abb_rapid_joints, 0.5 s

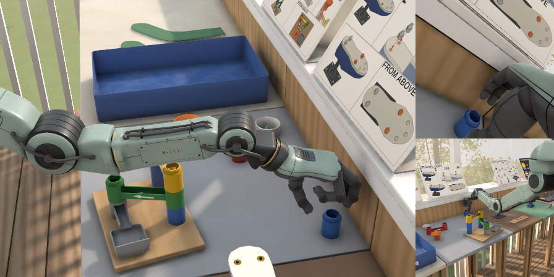R joints 30 51 48 3 -46 -3, 842 -413 89, 26 -14 -96, 84 -45 29, 59, tips 20 17 149, 31 95 150, 8 96 150, -13 48 80. Torso joints 564. Base. Camera 213 -1124 857, 38 74 -55, 88 -47 -3
MoveAbsJ [30.2,51.2,48.2,2.5,-45.5,-3.1], vmax, fine, tool0;
g_MoveTo 59.1;
Set_thumb [19.7,17.3,148.9];
Set_index [30.9,95.4,149.8];
Set_middle [8.1,95.6,150.2];
Set_ring [-13.3,48.5,80.0];
Set_torso [564.1];
Set_base [0.0,0.0,0.0];

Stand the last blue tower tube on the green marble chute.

MoveAbsJ [30.1,55.1,32.6,3.0,-33.7,-3.7], vmax, fine, tool0;
g_MoveTo 20.8;
Set_thumb [19.8,34.7,149.0];
Set_index [30.9,78.7,149.9];
Set_middle [8.1,78.1,150.2];
